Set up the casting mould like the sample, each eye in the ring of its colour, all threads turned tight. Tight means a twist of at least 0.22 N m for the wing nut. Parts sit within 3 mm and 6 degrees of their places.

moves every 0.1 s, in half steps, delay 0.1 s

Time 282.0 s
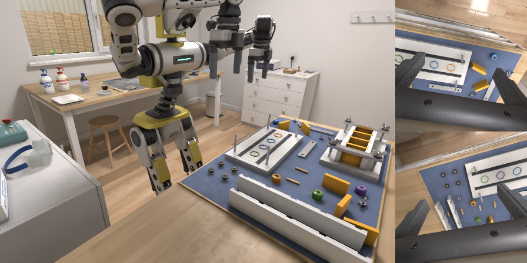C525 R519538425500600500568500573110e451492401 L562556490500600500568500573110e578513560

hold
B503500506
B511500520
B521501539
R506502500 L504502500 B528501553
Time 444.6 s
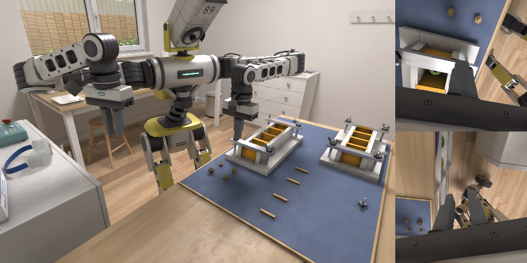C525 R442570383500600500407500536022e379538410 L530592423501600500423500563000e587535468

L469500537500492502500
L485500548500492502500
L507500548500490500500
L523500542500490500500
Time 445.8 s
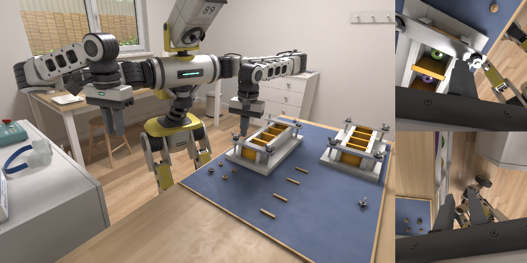C525 R442570383500600500407500536022e379538410 L538592427499600501412499547000e593536476

L458500477498490500500e471488465
L452500499500490500500e475488471
L454500517500490500500
L459500529500490502500
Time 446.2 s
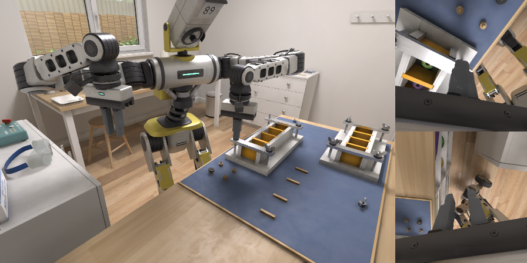C525 R442570383500600500407500536022e379538410 L529592424501600500408500540000e586534467

L479500542500490502500
L499500548500490500500
L519500546500490500500
L531500539500492500500
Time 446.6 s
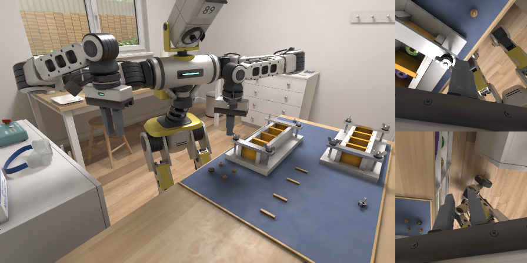C525 R442570383500600500407500536022e379538410 L527592433500600500406500533000e589534471

L544500519500490500500
L550502499502490500500
L546502479502490500500
L537502465500490498500
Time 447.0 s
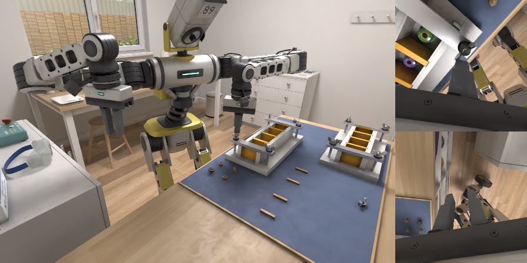C525 R442570383500600500407500536022e379538410 L535593435499600500404499527000e593534477

L515500454500490498500
L495500450500492500500
L477500456498490500500
L463500469498490500500
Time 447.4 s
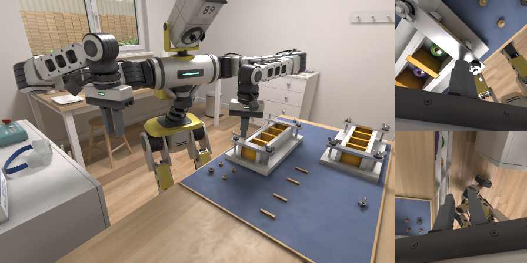C525 R442570383500600500407500536022e379538410 L538593426500600500402500520000e592535475

L452500489500490500500
L450500505500490500500
L458500523500490500500
L473500539500492500500
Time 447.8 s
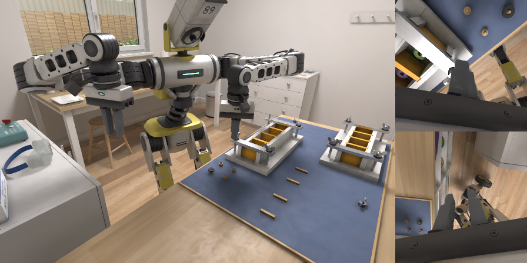C525 R442570383500600500407500536022e379538410 L528593424500600500401500513000e586534468

L491500550500492500500e512490516
L505498548500490500500e519488526
L505488534
L504478510500498502540
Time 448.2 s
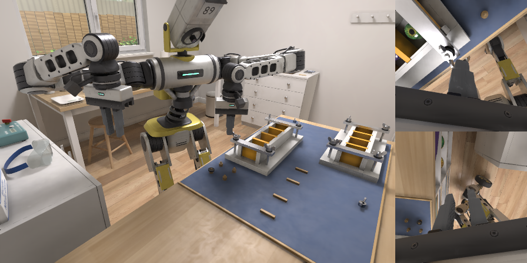C525 R442570383500600500407500536022e379538410 L527592433500600500400500507000e588533470

L520482482500500500540
L543492465500500498540
L533500473502500500511
hold
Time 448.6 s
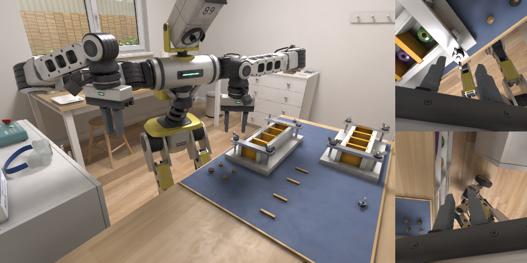C525 R442570383500600500407500536022e379538410 L532589430500600500400500506050e589532472

hold
L500500500
hold
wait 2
L500508500500502500500
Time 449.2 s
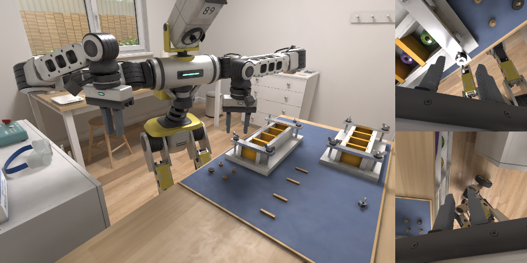C525 R442570383500600500407500536022e379538410 L532590429500600500400500506050e590532473

L500518500500504500500
L500524500
L500522500
L500514500
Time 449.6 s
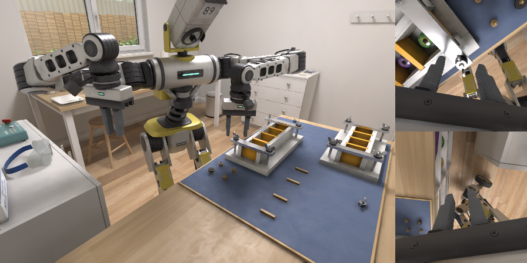C525 R442570383500600500407500536022e379538410 L532593429500600500400500508050e590534472

hold
hold
L500500500500500500460
L500500500500500500460
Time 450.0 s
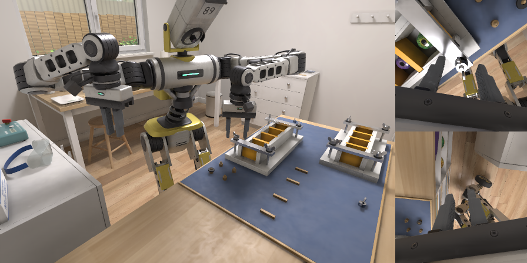C525 R442570383500600500407500536022e379538410 L532594429500600500400500508050e590535472

L500500500500500500460
L500500500500500500484
L500500500500504500500
L500500500500530500500
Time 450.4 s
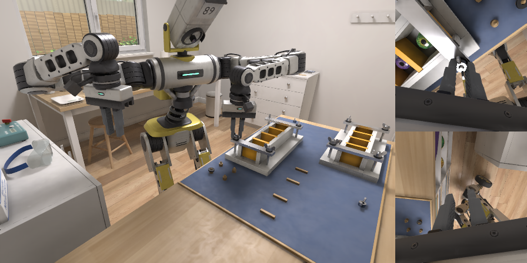C525 R442570383500600500407500536022e379538410 L532594429500600500400500508015e590535472

L500500500500558500500
L500500500500572500500
L500500500500574500500
L500500500500574500500
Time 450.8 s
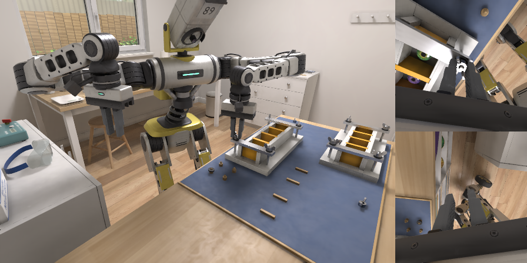C525 R442570383500600500407500536022e379538410 L532594429500600500412500547015e590536472

L500500500500576500500e500500500
L500500500500576500500
L500500500500574500500
L500500500500574502500
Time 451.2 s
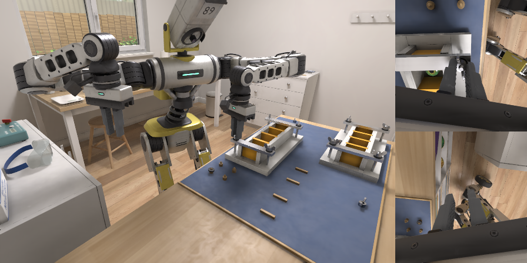C525 R442570383500600500407500536022e379538410 L532594429500600500450500586015e590537472

L500500500500574502500
L500500500500574500500
L500500500500576500500
L500500500500576500500e500498500
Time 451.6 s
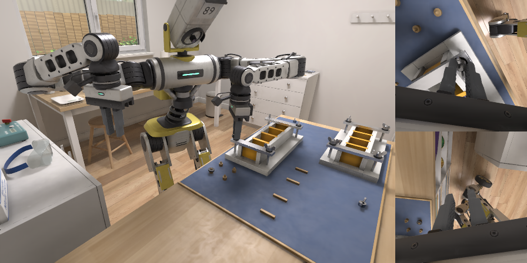C525 R442570383500600500407500536022e379538410 L532594429500600500501500600015e590538472

L500500500500570500500
L500500502500546500500
hold
hold
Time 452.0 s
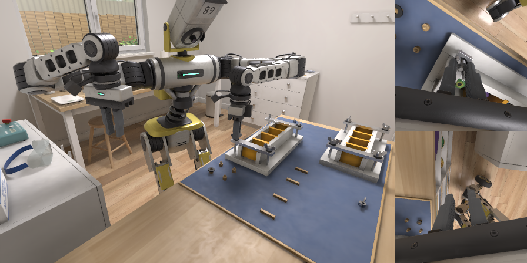C525 R442570383500600500407500536022e379538410 L532594429500600500540500592015e590538472

hold
L500500502500502500517
hold
hold
hold
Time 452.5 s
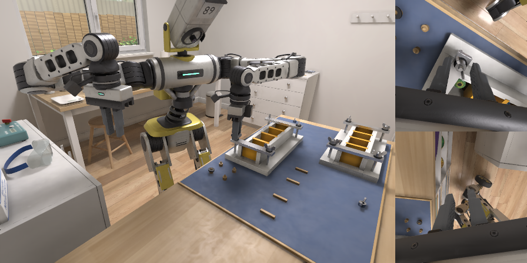C525 R442570383500600500407500536022e379538410 L532594429500600500541500591032e590538472

hold
hold
L500478498
L502458498500494500500
L508452492500476500500
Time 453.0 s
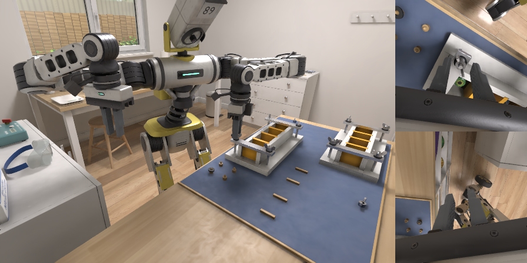C525 R442570383500600500407500536022e379538410 L532591429500600500540500592032e590538472

L516460486500454500504
L522476478500434500500
L529492475500420500500
L531502473500416500500
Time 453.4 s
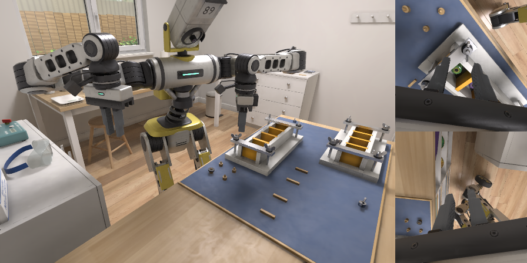C525 R442570383500600500407500536022e379538410 L536585426500600500504500600036e590533473

L531504473500414500500
L529502475500414500500e500488504
L529502475500414500500
L529502473500416500500
